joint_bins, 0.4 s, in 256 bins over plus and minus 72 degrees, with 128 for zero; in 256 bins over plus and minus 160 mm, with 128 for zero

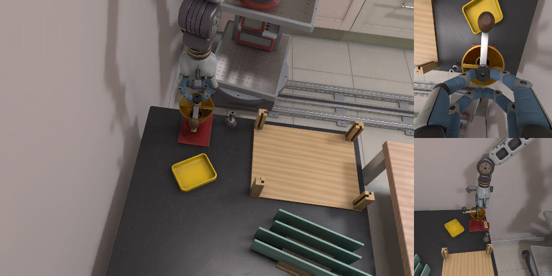R joints 7 32 107 0 42 65, 811 -68 187, 0 1 -100, 30 -95 -1, 20, tips 19 -18 146, 18 18 146, -18 6 142, -18 -5 142. Torso joints 413. Base. Camera 1398 95 929, -52 -11 -85, -29 96 6

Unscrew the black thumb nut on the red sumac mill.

130 130 124 128 130 34 11 128 128 128 128 128 128 128 128 128 128 128 128 128 128 128 128
